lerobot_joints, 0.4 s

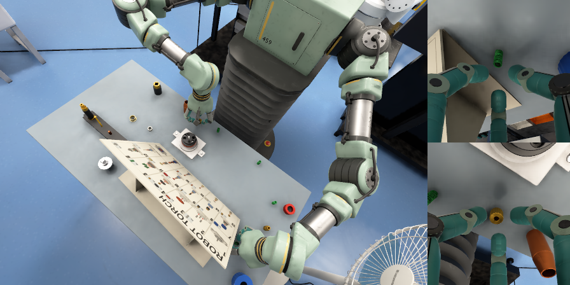R joints 88 30 -108 125 -129 90 -21, 374 -103 53, 0 0 -100, 2 -100 0, 29, tips 0 -23 146, 19 11 146, -19 11 146. L joints 68 33 -58 57 -140 103 66, 648 289 54, 11 -19 -98, 18 97 -16, 25, tips 0 20 147, 18 -11 146, -18 -10 146. Torso joints 321. Base. Camera 723 143 744, -40 -17 -90, -62 78 12
{"right_j1.pos": 88.5, "right_j2.pos": 29.6, "right_j3.pos": -108.0, "right_j4.pos": 124.7, "right_j5.pos": -129.2, "right_j6.pos": 90.0, "right_j7.pos": -20.7, "right_grip.pos": 20, "right_thumb_x.pos": 0.0, "right_thumb_y.pos": -23.1, "right_thumb_z.pos": 145.9, "right_index_x.pos": 19.5, "right_index_y.pos": 11.2, "right_index_z.pos": 145.5, "right_middle_x.pos": -18.7, "right_middle_y.pos": 10.6, "right_middle_z.pos": 145.8, "left_j1.pos": 67.6, "left_j2.pos": 32.5, "left_j3.pos": -58.1, "left_j4.pos": 56.8, "left_j5.pos": -140.3, "left_j6.pos": 102.9, "left_j7.pos": 65.8, "left_grip.pos": 18, "left_thumb_x.pos": 0.0, "left_thumb_y.pos": 20.3, "left_thumb_z.pos": 146.8, "left_index_x.pos": 17.9, "left_index_y.pos": -10.5, "left_index_z.pos": 146.2, "left_middle_x.pos": -17.8, "left_middle_y.pos": -10.4, "left_middle_z.pos": 146.4, "t1.pos": 321.3, "forward.pos": 0.0, "left.pos": 0.0, "turn_left.pos": 0.0}

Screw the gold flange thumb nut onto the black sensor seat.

{"right_j1.pos": 88.3, "right_j2.pos": 29.8, "right_j3.pos": -110.3, "right_j4.pos": 126.4, "right_j5.pos": -130.4, "right_j6.pos": 88.0, "right_j7.pos": -26.4, "right_grip.pos": 21, "right_thumb_x.pos": 0.0, "right_thumb_y.pos": -23.1, "right_thumb_z.pos": 146.6, "right_index_x.pos": 19.7, "right_index_y.pos": 11.4, "right_index_z.pos": 145.5, "right_middle_x.pos": -20.3, "right_middle_y.pos": 11.5, "right_middle_z.pos": 146.4, "left_j1.pos": 67.6, "left_j2.pos": 32.5, "left_j3.pos": -58.1, "left_j4.pos": 56.8, "left_j5.pos": -140.3, "left_j6.pos": 102.9, "left_j7.pos": 65.8, "left_grip.pos": 18, "left_thumb_x.pos": 0.0, "left_thumb_y.pos": 20.9, "left_thumb_z.pos": 146.7, "left_index_x.pos": 18.2, "left_index_y.pos": -10.6, "left_index_z.pos": 146.3, "left_middle_x.pos": -18.1, "left_middle_y.pos": -10.5, "left_middle_z.pos": 146.5, "t1.pos": 321.3, "forward.pos": 0.0, "left.pos": -0.1, "turn_left.pos": 0.0}
